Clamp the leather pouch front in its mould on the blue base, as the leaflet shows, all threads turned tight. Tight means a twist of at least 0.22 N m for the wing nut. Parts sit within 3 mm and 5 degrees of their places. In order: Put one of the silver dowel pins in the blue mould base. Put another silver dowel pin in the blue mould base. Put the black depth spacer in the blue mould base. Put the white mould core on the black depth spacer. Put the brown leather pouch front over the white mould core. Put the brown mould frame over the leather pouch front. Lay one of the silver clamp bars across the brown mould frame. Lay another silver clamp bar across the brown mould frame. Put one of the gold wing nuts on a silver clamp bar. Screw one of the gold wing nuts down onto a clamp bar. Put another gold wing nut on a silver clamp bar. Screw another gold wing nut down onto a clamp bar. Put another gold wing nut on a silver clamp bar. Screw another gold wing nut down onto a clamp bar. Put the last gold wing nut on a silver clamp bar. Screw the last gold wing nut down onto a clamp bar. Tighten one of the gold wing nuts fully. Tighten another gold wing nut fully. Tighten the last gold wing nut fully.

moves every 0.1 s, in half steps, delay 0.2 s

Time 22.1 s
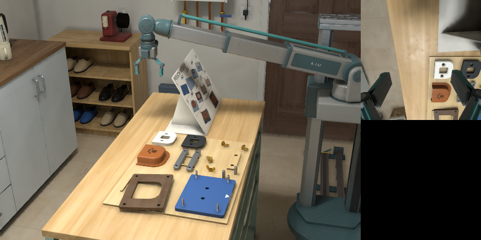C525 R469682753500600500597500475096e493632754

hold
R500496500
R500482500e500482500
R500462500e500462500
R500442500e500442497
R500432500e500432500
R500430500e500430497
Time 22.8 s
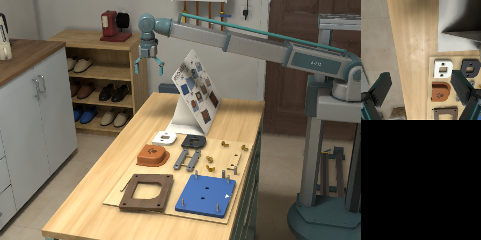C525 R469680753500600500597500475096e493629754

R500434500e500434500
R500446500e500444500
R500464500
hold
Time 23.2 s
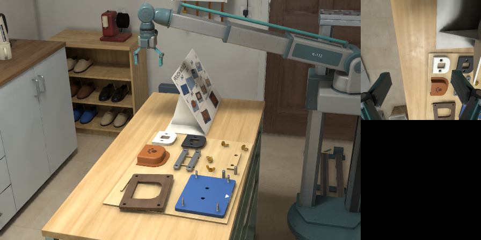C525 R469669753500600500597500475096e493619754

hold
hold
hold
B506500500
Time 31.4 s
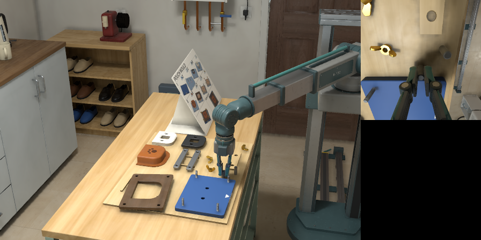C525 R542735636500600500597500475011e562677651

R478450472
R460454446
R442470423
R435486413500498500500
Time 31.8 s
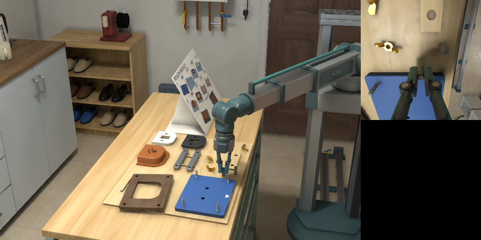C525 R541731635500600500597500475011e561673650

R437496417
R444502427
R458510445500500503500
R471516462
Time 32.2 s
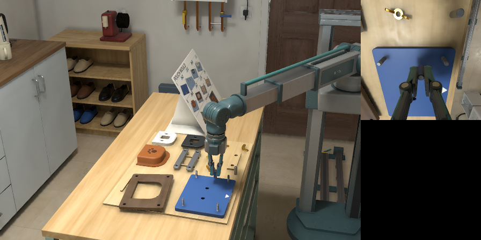C525 R532728623500600500597500475011e551670638

R485514477
R493508490499500502500
hold
hold
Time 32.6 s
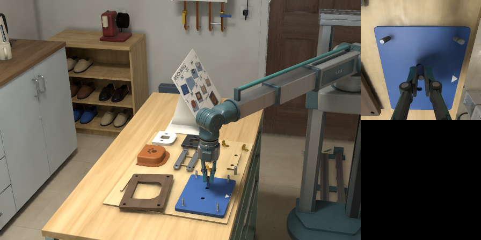C525 R526729615499600501597501475011e546672631

R500500500
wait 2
R498504499501500498500
R497508500501502498500
R497512500
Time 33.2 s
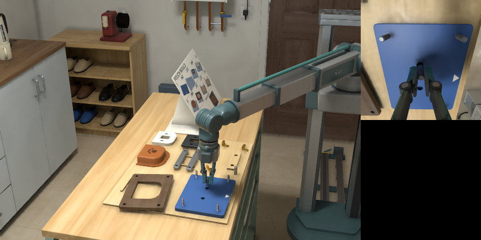C525 R526730615499600500597501475011e546672631

R497512500
R498512499
R500512500
R500512500
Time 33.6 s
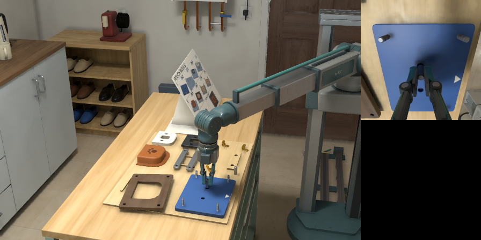C525 R525731615499600501597501475011e545673630

R500512500
R500510500
R500510500
hold
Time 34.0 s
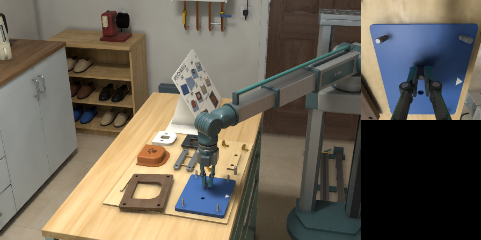C525 R525733615499600501597501475011e545675630

R500504500
hold
hold
R500500500500500500517
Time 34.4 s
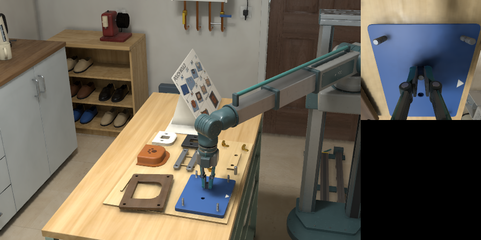C525 R525734615499600501597501475011e545676630

hold
hold
hold
hold
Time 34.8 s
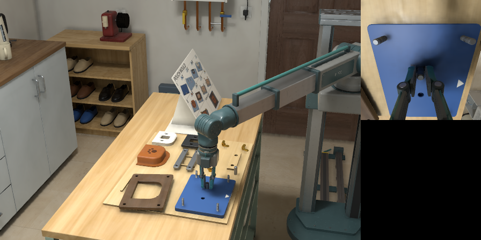C525 R525734615499600501597501475021e545676630

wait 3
R500478500
R506456505
R525440523
R547442547
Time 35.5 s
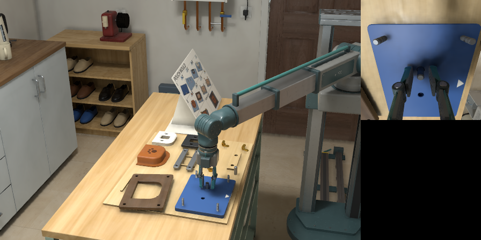C525 R525734615499600501597501475028e545676630

R571460572
R585476587
R593490593
R592496591498498499500
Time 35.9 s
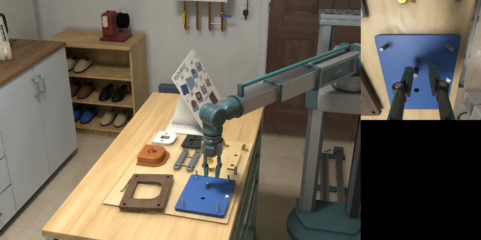C525 R531725620499600501597501475028e551668636

R585500584
R573504573
R558510557
R539514541
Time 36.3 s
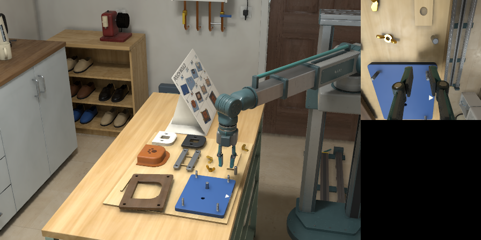C525 R545724635499600500597501475028e565667650

R522512524
hold
hold
R502502501
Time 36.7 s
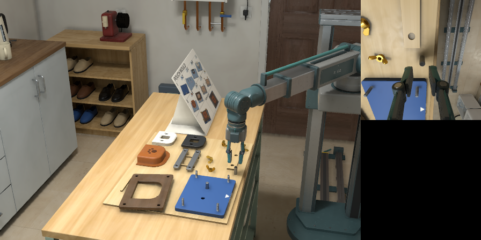C525 R553726642500600500597500475028e573668658

hold
hold
R501514498501502498500
R501526498
R501536498
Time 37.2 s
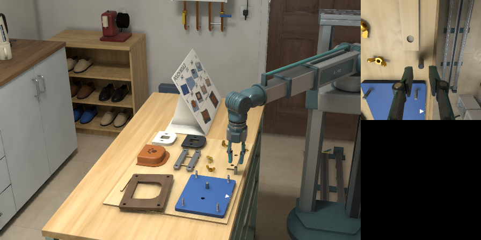C525 R553726643500600500597500475028e573669658

R501536498
R502530501
R500524500
R500520500
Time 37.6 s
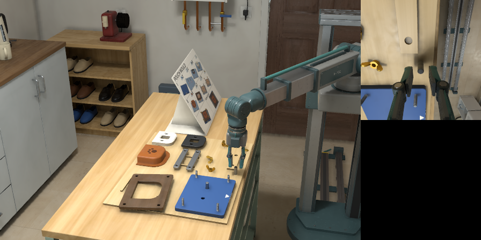C525 R554731643500600500597500475028e573673658

R500520500
R500516500
hold
hold
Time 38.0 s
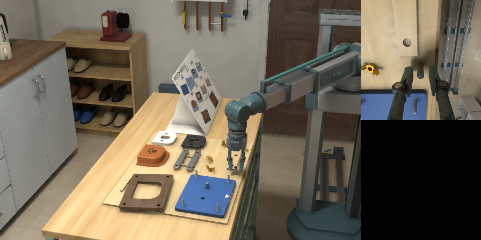C525 R554735643500600500597500475028e573676658

hold
hold
R500500500500500500472
hold
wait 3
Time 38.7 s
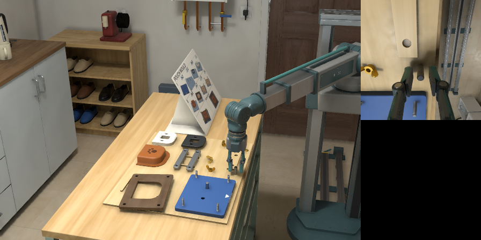C525 R554736643500600500597500475027e573677658

hold
hold
hold
hold
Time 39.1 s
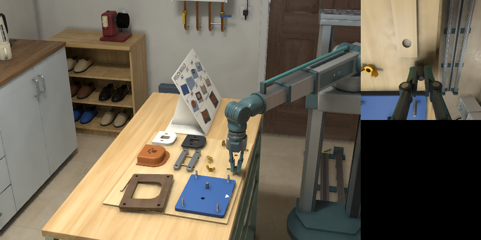C525 R554736643500600500597500475011e573677658

hold
R500474500
R500448497
R491418486
R478404469
R455418440
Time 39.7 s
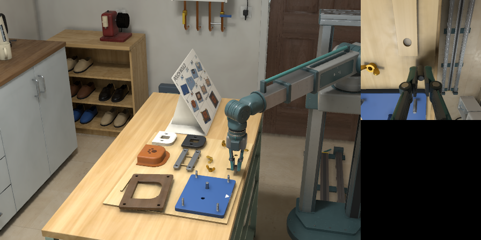C525 R554733643500600500597500475011e573674658

R435444416
R420472395
R414488388502500501500
R413496382
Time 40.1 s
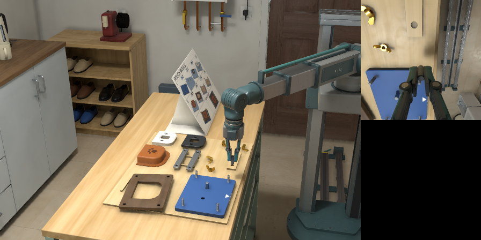C525 R548720635500600500597500475011e568663651

R413500382
R413504385
R417512390
R431532408
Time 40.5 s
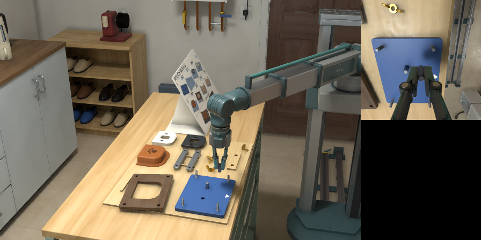C525 R535718617500600501597500475011e554662633

R449552431
R471560459
R484558481
R495540494
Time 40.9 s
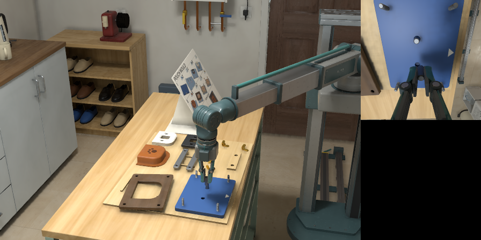C525 R523722602500600501597500475011e542665618

hold
hold
hold
hold
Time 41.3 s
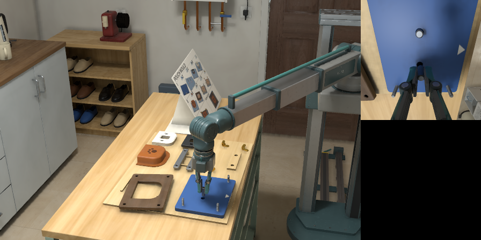C525 R521729600500600501597500475011e540672615

hold
R499504502502500501500
R497508500
R497512500
R498512499
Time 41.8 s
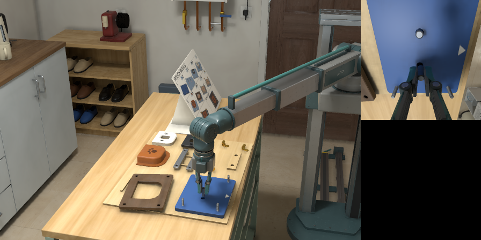C525 R521730600500600501597501475011e540672615

R500512500
R500512500
R500512500
R500512500
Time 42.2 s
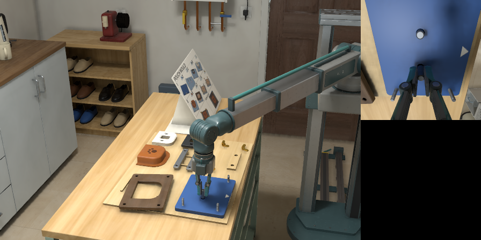C525 R521732600499600502597501475011e540674615

R500512500
R500512500
hold
hold
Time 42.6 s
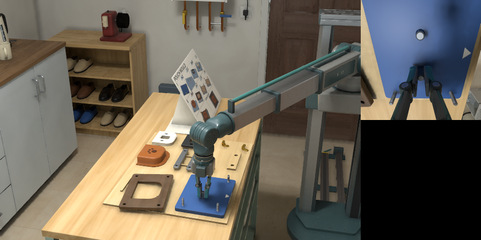C525 R521734600499600502597501475011e540676615

hold
R500502500500498500517
hold
hold
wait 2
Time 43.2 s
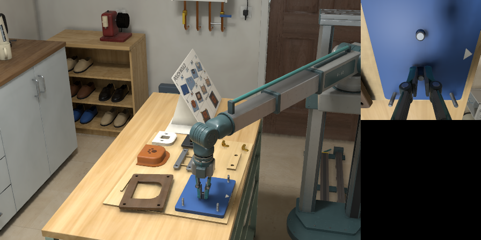C525 R521735600499600502597501475011e540676615

hold
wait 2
R500474503500500500514
R501450513
R501438546
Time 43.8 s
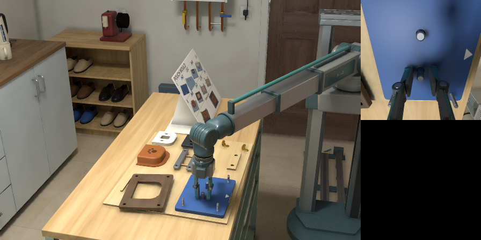C525 R521735600499600502597501476028e540677615

R503446584500502500500
R504466617
R503482636
R503492646
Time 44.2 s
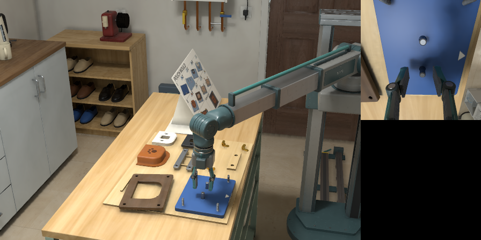C525 R521727605499600502597501475042e540670620

R503498648500502500500
R505500650
R505500650500502500500
R505500650500502500500
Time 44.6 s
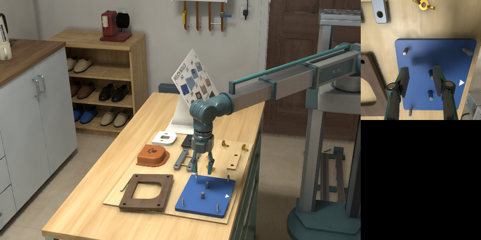C525 R521725627499600501597501475042e542668641

R503500648
R503500648500502500500
R503500648
R505500650500502500500
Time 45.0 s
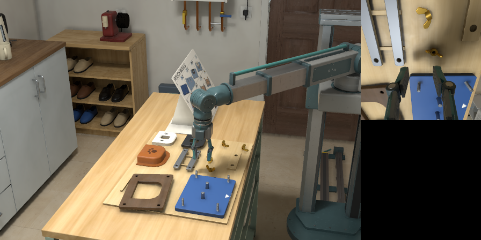C525 R522725650499600501596501474042e544668662

R505500650500502500500
R505500650
R503502646500502500500
R504506634
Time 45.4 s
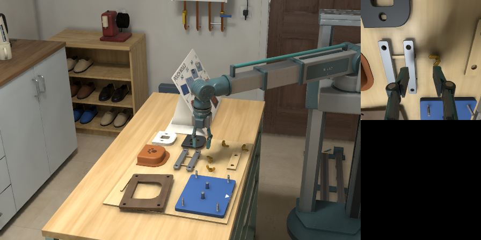C525 R523725674499600500596501473042e546668684

R502512616
R503522584
R501530553
R500528527
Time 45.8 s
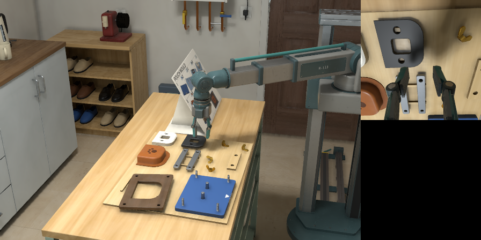C525 R523725695499600500596501472042e548668703

hold
hold
hold
hold
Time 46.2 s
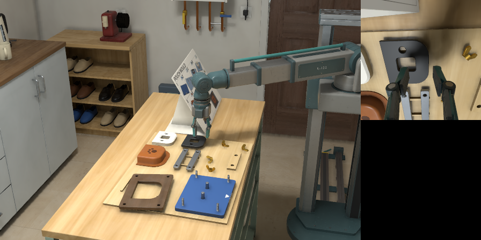C525 R524730702499600500596501472042e548672709

R503510500500500497500
R506522499
R506532499
R503536500
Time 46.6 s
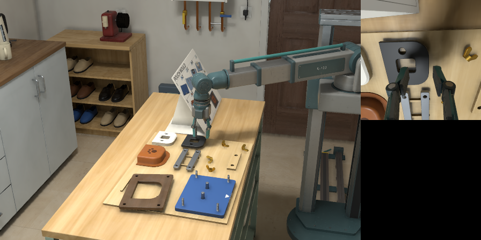C525 R524730702500600500596500472042e548672709

R503532500
R500526500
R500516500
R500508500
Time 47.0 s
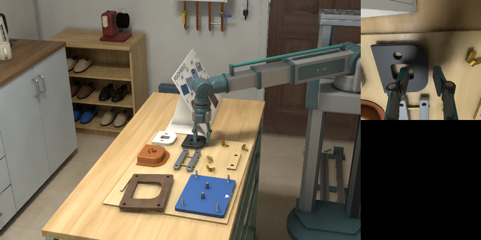C525 R524736702500600500596500472042e548676709

hold
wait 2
R500500500500500500460
R500500500500500500460
R500500500500500500460
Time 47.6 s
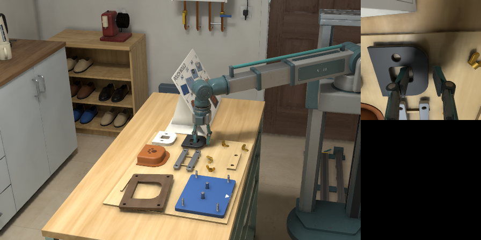C525 R524737702500600500596500472042e548678709

R500500500500500500466
hold
hold
hold
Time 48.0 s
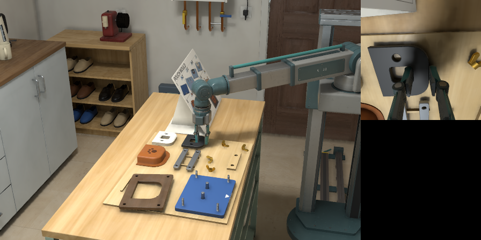C525 R524737702500600500596500472027e548678709

hold
R500476500
R500452493
R504432468
R505430435
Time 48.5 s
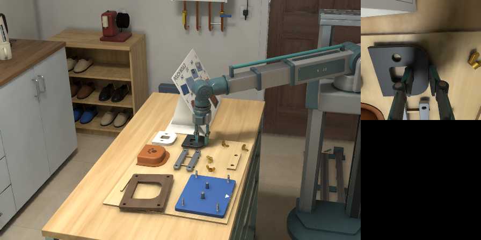C525 R524737702500600500596500472026e548678709

R509448400
R509468378
R510486364
R512494358
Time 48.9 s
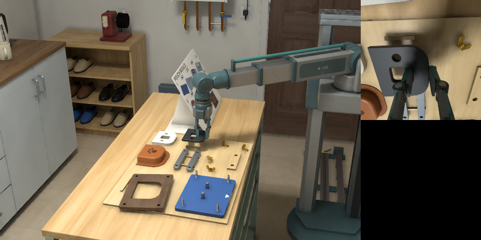C525 R525727694500600500596500472026e549669702

R513498356
R513500356
R513500356
R510500357
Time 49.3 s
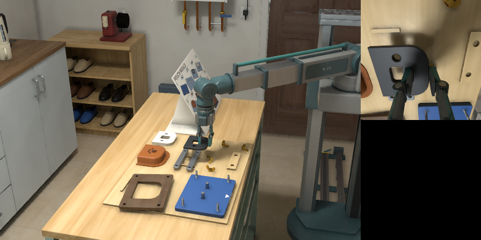C525 R527725673500600500596500472026e549668683

R510500357
R512500358
R513500356
R513500356
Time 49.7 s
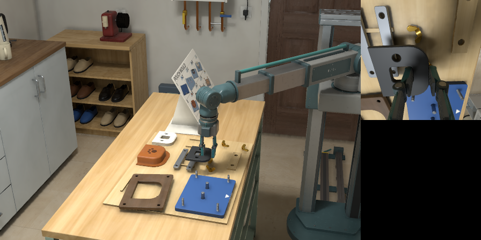C525 R528725650500600500596500472026e549668663

R512500358
R511500362
R511502372
R510504388
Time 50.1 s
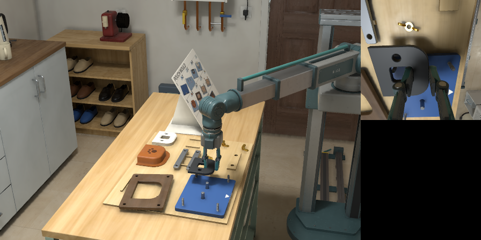C525 R530725628500600500596500472026e550668642

R508510414
R505516439
R504514464
hold
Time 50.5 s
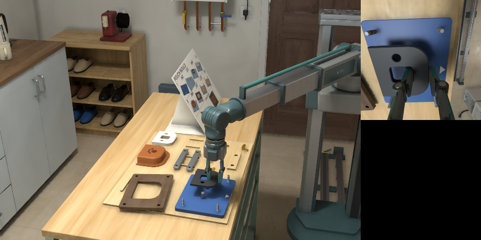C525 R531726609500600500596500472026e550668626

hold
hold
hold
R497502500
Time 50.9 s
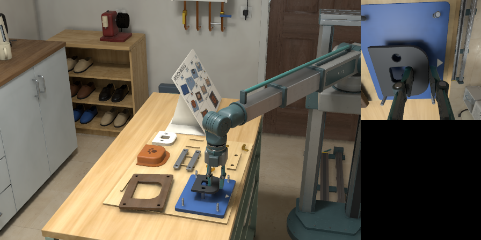C525 R532727605500600500596500472026e550670621

R497506500502502501500
R497510500
R498512499
R500514500
R500514500
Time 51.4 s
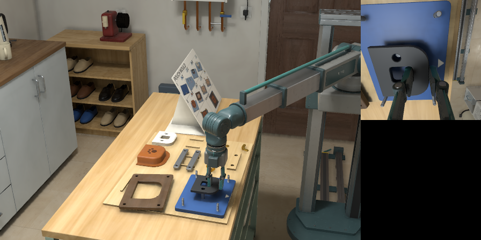C525 R532728605500600501596500471026e550671621

R500516500
R500516500
R500516500
R500516500
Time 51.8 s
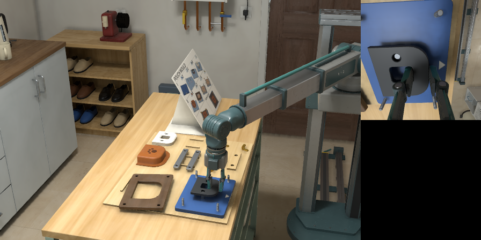C525 R532731605500600501596500471026e550673621

R500514500
R500514500
R500514500
R500514500
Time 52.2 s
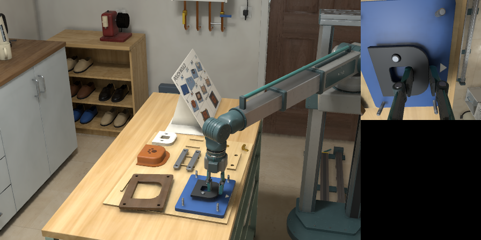C525 R532733605500600501596500471026e550675621

R500512500
R500508500
hold
hold
